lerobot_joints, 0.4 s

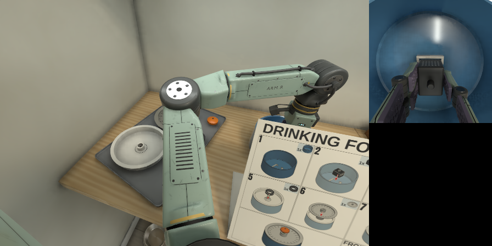R joints -39 105 82 99 -107 -96 20, 716 -109 48, -1 0 -100, -99 -14 1, 35. Torso joints 591. Base. Camera 231 38 468, 67 33 -67, 45 -89 0
{"j1.pos": -38.9, "j2.pos": 105.1, "j3.pos": 81.7, "j4.pos": 98.6, "j5.pos": -106.6, "j6.pos": -95.7, "j7.pos": 20.2, "grip.pos": 29, "t1.pos": 591.4, "forward.pos": 0.0, "left.pos": 0.0, "turn_left.pos": 0.0}

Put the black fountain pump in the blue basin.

{"j1.pos": -38.9, "j2.pos": 104.3, "j3.pos": 82.4, "j4.pos": 99.1, "j5.pos": -105.7, "j6.pos": -95.1, "j7.pos": 19.9, "grip.pos": 0, "t1.pos": 591.4, "forward.pos": -0.2, "left.pos": -0.1, "turn_left.pos": 0.0}
